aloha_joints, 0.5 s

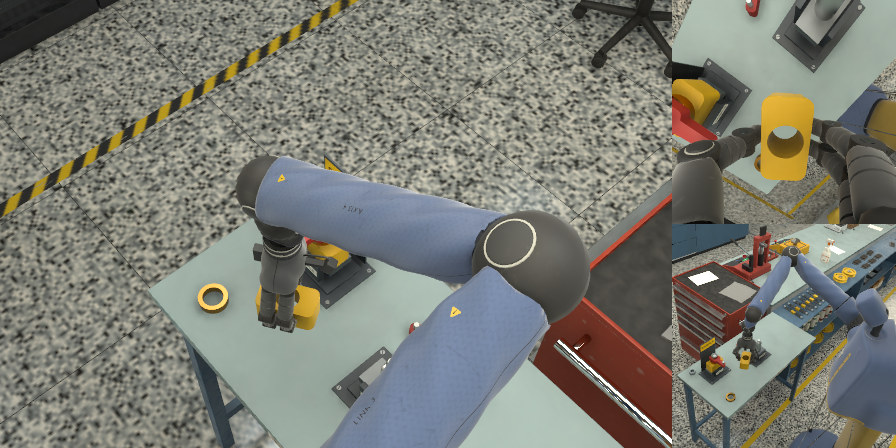R joints 117 23 -122 113 -61 14 -11, 692 -54 173, 1 1 -100, -99 -15 -1, 47, tips 0 -35 176, 15 34 178, -15 34 178. Torso joints 745. Camera 50 -434 1496, 51 23 -83, 40 -91 0
[2.039, 0.394, -2.136, 1.978, -1.057, 0.238, -0.195, 0.31, 0.000, -0.035, 0.176, 0.015, 0.034, 0.178, -0.015, 0.034, 0.178, 0.745]

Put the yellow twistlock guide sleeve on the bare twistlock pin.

[2.115, 0.581, -2.155, 2.063, -1.127, 0.266, 0.044, 0.21, 0.000, -0.013, 0.169, 0.015, 0.017, 0.174, -0.015, 0.016, 0.173, 0.746]
